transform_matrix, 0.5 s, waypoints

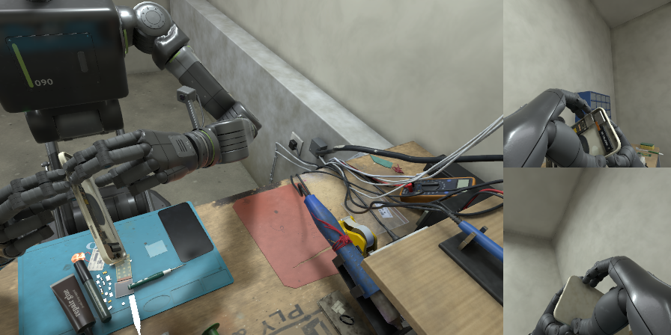R 555 -10 255, 4 95 31, 57 -27 78, 56, tips 14 12 125, 23 81 125, 6 85 125, -10 43 56, -22 41 51. L 556 20 264, -1 -95 -32, -54 27 -79, 67, tips 15 -6 124, 24 -88 126, 6 -87 126, -10 -40 66, -21 -39 60. Camera 907 36 568, -63 41 -66, 46 88 11
right matrix: -0.821 0.569 0.041 0.555 -0.143 -0.274 0.951 -0.010 0.552 0.775 0.306 0.255; gripper: 0.056; thumb: 0.014 0.012 0.125; index: 0.023 0.081 0.125; middle: 0.006 0.085 0.125; ring: -0.010 0.043 0.056; little: -0.022 0.041 0.051
left matrix: -0.839 -0.544 -0.010 0.556 -0.165 0.272 -0.948 0.020 0.519 -0.794 -0.318 0.264; gripper: 0.067; thumb: 0.015 -0.006 0.124; index: 0.024 -0.088 0.126; middle: 0.006 -0.087 0.126; ring: -0.010 -0.040 0.066; little: -0.021 -0.039 0.060

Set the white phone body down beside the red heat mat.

right matrix: -0.822 0.568 0.040 0.555 -0.143 -0.274 0.951 -0.009 0.551 0.776 0.307 0.255; gripper: 0.042; thumb: 0.018 0.053 0.113; index: 0.022 0.060 0.121; middle: 0.005 0.064 0.120; little: -0.021 0.041 0.051
left matrix: -0.840 -0.542 -0.019 0.555 -0.158 0.279 -0.947 0.018 0.519 -0.793 -0.320 0.263; gripper: 0.045; thumb: 0.016 -0.020 0.123; index: 0.024 -0.084 0.125; middle: 0.007 -0.083 0.125; ring: -0.010 -0.041 0.063; little: -0.021 -0.040 0.057
